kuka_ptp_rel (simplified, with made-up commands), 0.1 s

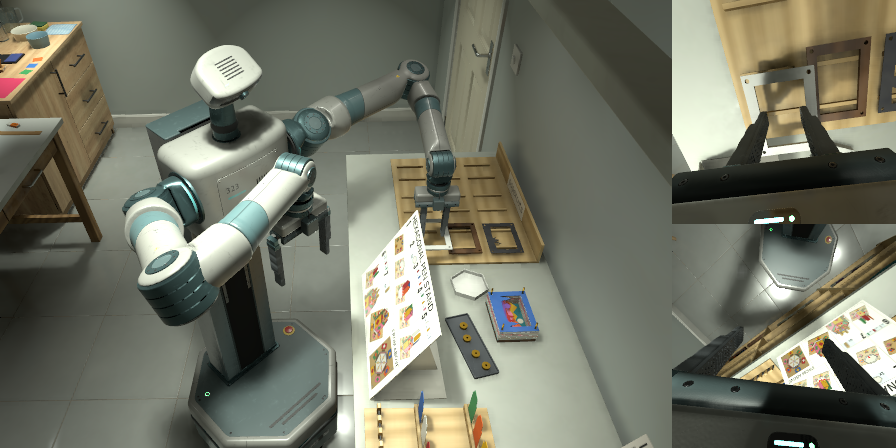R joints 112 22 -83 132 -64 88 -70, 359 -45 337, 0 0 -100, 0 100 0, 128. L joints 52 93 -71 131 78 -74 -5, 355 487 78, 0 0 -100, 71 71 0, 51. Torso joints 739. Base. Camera 1036 -586 1227, -54 52 -67, 71 71 -3

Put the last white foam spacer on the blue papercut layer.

R: PTP_REL {A1 0.03, A2 -0.01, A3 0.02, A4 0.05, A5 0.02, A6 -0.02, A7 0.06}
L: PTP_REL {A1 1.10, A2 -3.32, A3 1.31, A4 -2.50, A5 0.48, A6 -2.67, A7 0.61}
L: GRIP(54.2)
